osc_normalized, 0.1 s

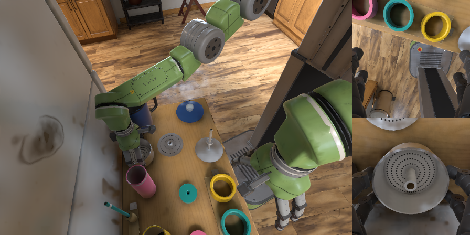R 642 -94 44, 0 0 -100, 26 96 0, 91, tips 19 -55 147, 18 53 147, -18 52 147, -18 -53 146. L 404 219 201, 0 0 -100, 0 -100 0, 126, tips 18 74 147, 18 -74 147, -18 -74 147, -18 74 147. Base. Camera 592 257 630, -19 -57 -80, -90 43 -9

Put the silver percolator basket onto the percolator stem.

[0.000, 0.000, 0.050, 0.000, 0.000, 0.000, -0.20, 0.000, 0.000, 0.000, 0.000, 0.000, 0.000, 0.000, 0.000, 0.000, 0.000, 0.000, 0.000, 0.000, 0.000, 0.000, 0.000, 0.000, 0.000, -1.00, 0.000, 0.000, 0.000, 0.000, 0.000, 0.000, 0.000, 0.000, 0.000, 0.000, 0.000, 0.000, 0.000, 0.000, 0.000]
